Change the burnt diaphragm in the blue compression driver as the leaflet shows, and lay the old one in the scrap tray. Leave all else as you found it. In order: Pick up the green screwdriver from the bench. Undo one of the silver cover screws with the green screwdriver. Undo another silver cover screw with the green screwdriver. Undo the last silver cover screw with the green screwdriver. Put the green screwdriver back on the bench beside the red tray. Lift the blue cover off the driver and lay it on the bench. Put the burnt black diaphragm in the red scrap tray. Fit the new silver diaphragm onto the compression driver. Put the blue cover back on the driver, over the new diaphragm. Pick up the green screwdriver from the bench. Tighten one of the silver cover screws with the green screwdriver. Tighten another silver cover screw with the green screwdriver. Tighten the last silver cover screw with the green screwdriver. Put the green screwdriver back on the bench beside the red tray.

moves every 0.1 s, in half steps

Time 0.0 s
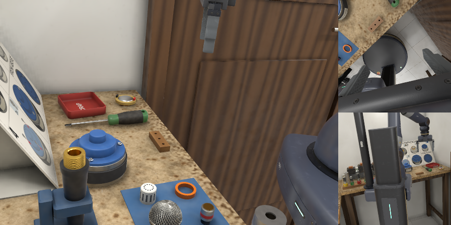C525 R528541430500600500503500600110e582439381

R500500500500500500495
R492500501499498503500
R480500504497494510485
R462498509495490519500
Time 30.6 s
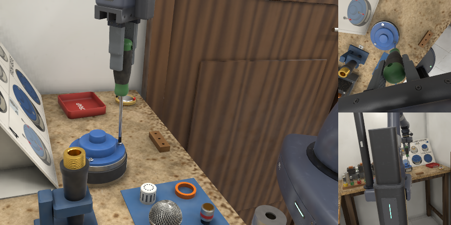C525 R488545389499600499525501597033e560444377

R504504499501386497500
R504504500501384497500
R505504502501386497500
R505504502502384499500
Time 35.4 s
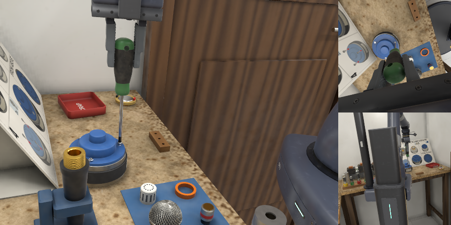C525 R488545390499600500594501534033e560444377

R501504497501384497500
R502504499499386498500
R502504499499386498500
R504504499501386497500
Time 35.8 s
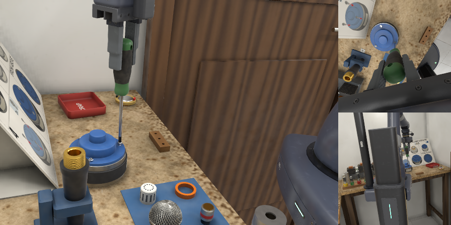C525 R488545389499600500536501593033e560444377

R504504499501384497500
R504504500501386497500
R504504500501388497500
R504504500501386497500
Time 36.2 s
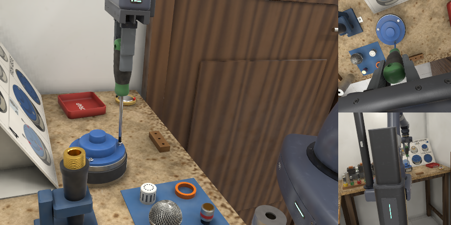C525 R488545389499600499453500588033e560444377

R504504500502384499500
R505504502502384499500
R505504502502386499500
R505504502502386499500
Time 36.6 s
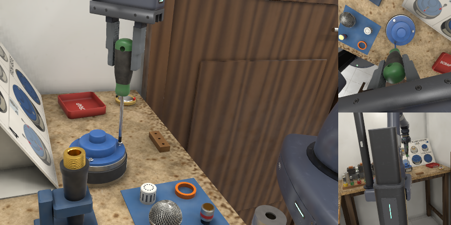C525 R489544389499600499403500522033e561444377

R503504503502384499500
R503504503502384499500
R503502503502392499500
R503496503502432499500
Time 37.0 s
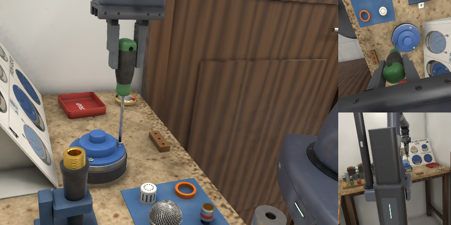C525 R489544389500600500415499447033e561444377

R501490504502484499500
R501488502502542499500
R500494500500588500500
R499498498500606500500
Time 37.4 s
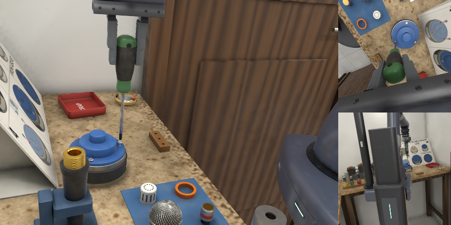C525 R489543389500600500401500484033e562444377

R500500500500612500500
R500498500500614500500
R500498500500612500500
R498500501500612500500
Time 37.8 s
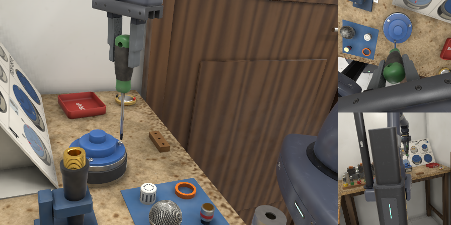C525 R488543389500600500424500565033e561444377

R498500501500612500500
R499498503500612500500
R501498502500610500500
R501500504501614502500
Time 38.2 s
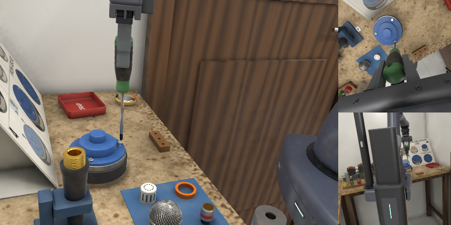C525 R488543389500600500499500600033e561444377

R501500504501610502500
R501498502500612500500
R501498502500612500500
R503498501500612500500
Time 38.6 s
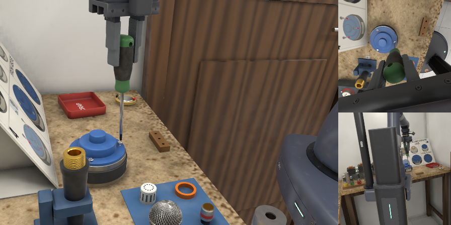C525 R488543390500600500575500566033e561444377

R503498503500614500500
R503498503500612500500
R503500503500614500500
R503500501500614500500
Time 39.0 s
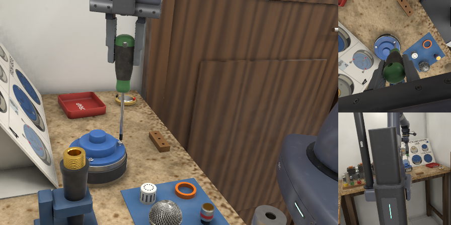C525 R488543390500600500599500486033e561444377

R503498501500612500500
R504498499501610502500
R504500499503604501500
R502506499500566500500
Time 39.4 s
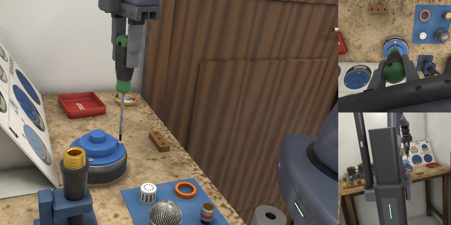C525 R489543390500600500561500421033e561444377

R501512502500524500500
R503510501
hold
hold
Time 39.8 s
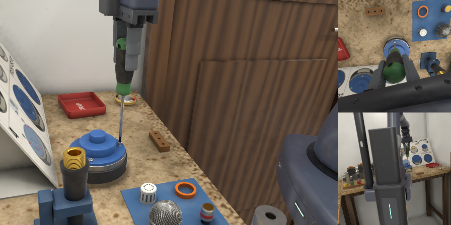C525 R489544390500600500557500418033e561444377

hold
R501504502499452498500
R499504503499404498500
R500504500500388500500
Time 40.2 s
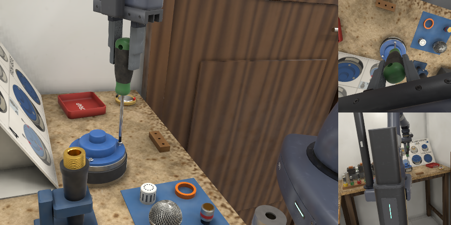C525 R488544390500600500587500451033e561444377

R500504500500386500500
R500504500499384498500
R500504500499386498500
R502504499499386498500
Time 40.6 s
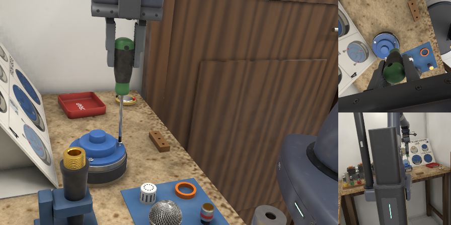C525 R488544390499600500594501534033e560444377

R501504497499384498500
R501504497501384497500
R502504499499384498500
R504504499499384498500
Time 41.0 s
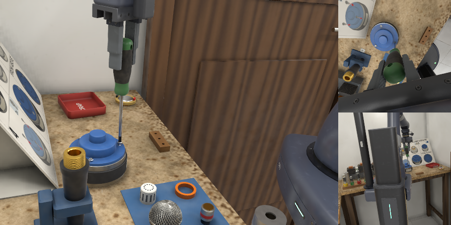C525 R488544389499600499535501594033e560444377

R504504499501386497500
R504504499501386497500
R504504500501386497500
R504504500501386497500
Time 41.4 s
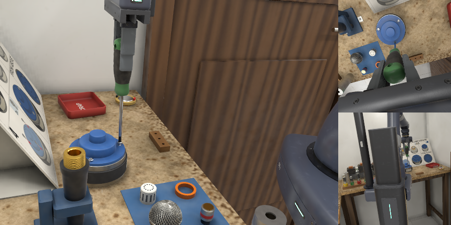C525 R488544389499600500453500588033e560444377

R504504500502386499500
R504504500500386500500
R505504502502384499500
R505504502502386499500
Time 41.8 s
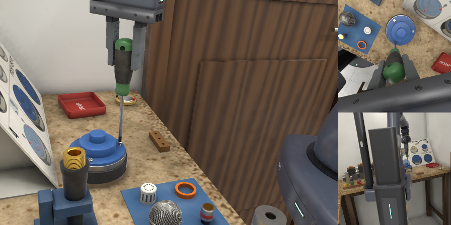C525 R489544389499600500402499521033e561444377

R503504503502386499500
R503504503501386497500
R503504503502394499500
R503504503500434500500
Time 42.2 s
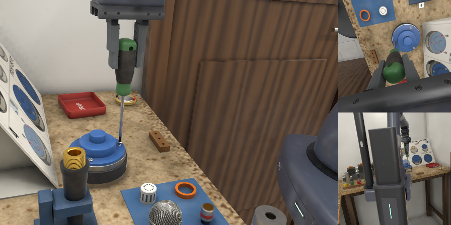C525 R489544389500600500416499446033e561444377

hold
R501504502502494499500
hold
hold
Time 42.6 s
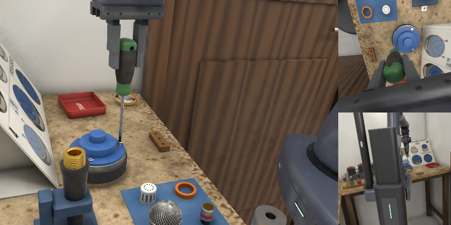C525 R489544389500600500418500443033e561444377

R501492502
R503484501500508500500
R503482497500546500500
R503486492500586500500
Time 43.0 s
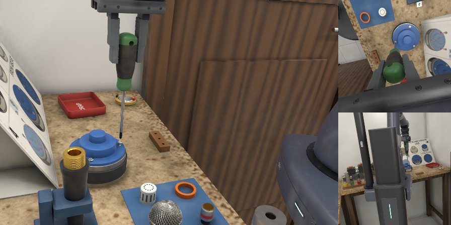C525 R489542388500600500406500465033e562443376

R503488486500604500500
R503490480500608500500
R502492473500610500500
R501494470500610500500
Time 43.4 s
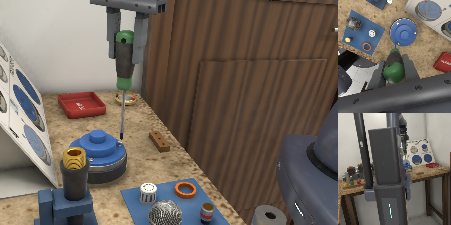C525 R489540383500600500410500544033e564443375

R494494468500610500500
R487494468500608500500
R481496469500610500500
R476498473500610500500
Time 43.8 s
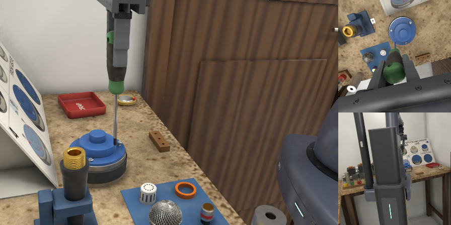C525 R486539376500600500472500596033e562443373

R473498481500610500500
R473498487501608502500
R475500491501608502500
R477500496499608503500
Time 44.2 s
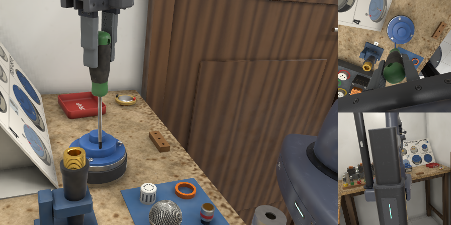C525 R480539373500600500552500585033e557445372

R481500501498610501500
R488500503500608500500
R494500502501610502500
R501500502501602502500
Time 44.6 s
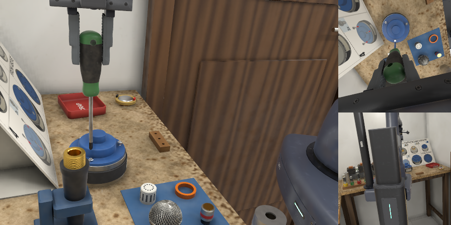C525 R477539374500600500598500519033e554446372

R503500503500564500500
R503500501
hold
R502498499500500500500
hold
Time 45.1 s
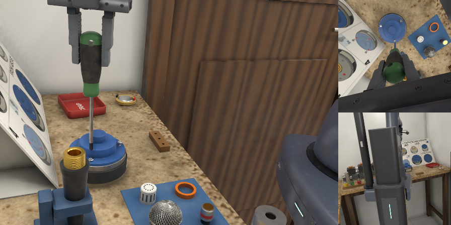C525 R478540374500600500600500501033e554446372

R501500502
R501510504
R503518503
R503520501
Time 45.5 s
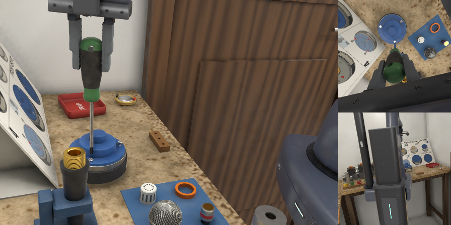C525 R478542374500600500600500501033e554447372

R503520501
R501516502
R501510502
R503506501
hold
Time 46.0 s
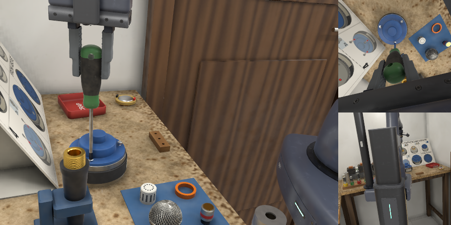C525 R478545374500600500600500501033e552447372

hold
R502506499500452500500
R501504497500404500500
R501504497499388498500
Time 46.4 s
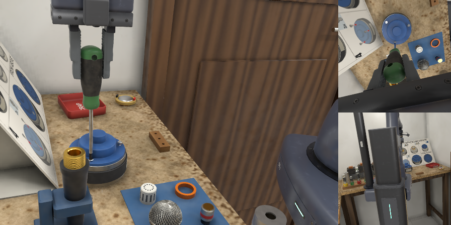C525 R477545374499600500589500545033e552447372

R501502497499386498500
R502502499499386498500
R504502499499386498500
R504502499499386498500
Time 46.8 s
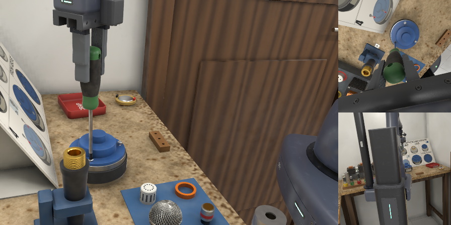C525 R477545373499600500524500597033e552447372

R504502499499384498500
R506502498499384498500
R506502500501386497500
R506502500501384497500
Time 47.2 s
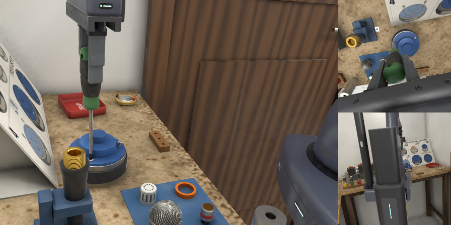C525 R478545373499600500442499581033e553447372

R504502500501386497500
R505502502501384497500
R505502502501386497500
R506502504499384498500
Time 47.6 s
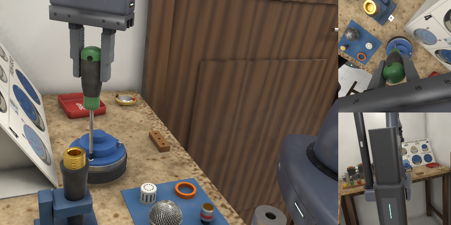C525 R478545373499600500400499508033e553447372

R506502504501384497500
R506502504502384499500
R504500505502392499500
R503494503501432497500
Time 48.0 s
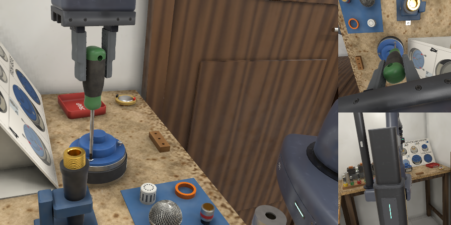C525 R479545373499600499425499434033e553447372

R503488503501484497500
R503488501502544499500
R500494500501590502500
R499498498500608500500
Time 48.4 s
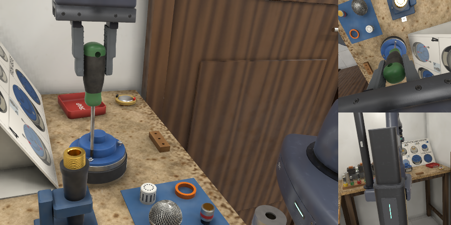C525 R479543373500600500405500470033e554447372

R499498498500610500500
R499498498500612500500
R500498500500612500500
R500500500500612500500
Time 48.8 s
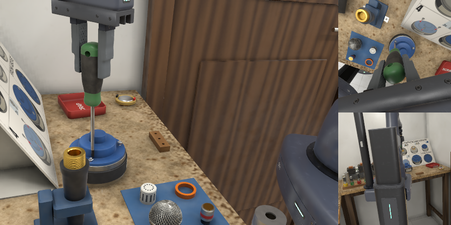C525 R478543373500600500415500553033e553447372

R498500501501612502500
R499498503501610502500
R501498502500612500500
R501498502500610500500
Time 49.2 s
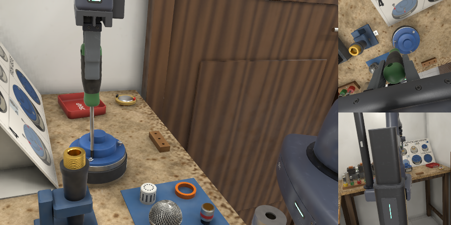C525 R478544373500600500483500599033e553447372

R499498503500614500500
R500498504500614500500
R501498504500612500500
R501498504501614502500
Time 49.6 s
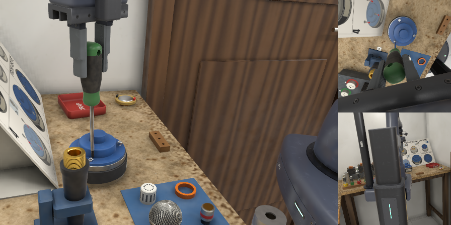C525 R477543373501600500564500577033e553447372

R501498504501610502500
R503498503500612500500
R503498503500614500500
R503500501501612502500
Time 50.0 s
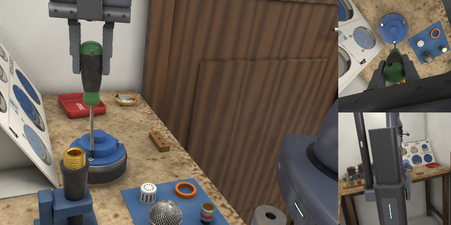C525 R478543374500600500600500502033e553447372

R503500501501614502500
R505498502500610500500
R505498502500606500500
R503506501500566500500
